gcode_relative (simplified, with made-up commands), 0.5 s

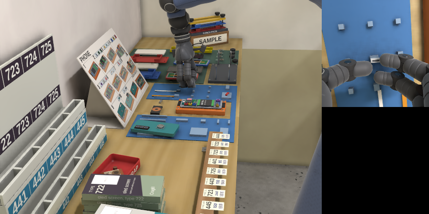R 901 -416 27, -20 -1 -98, -41 91 7, 6, tips 0 -16 159, 15 16 161, -15 9 159. Camera -144 774 657, 65 -64 -41, -71 -70 -4

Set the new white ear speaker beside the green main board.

G91 G1 X-5.9 Y12.0 Z21.9 A-0.1 B-0.4 C0.6 S0.0
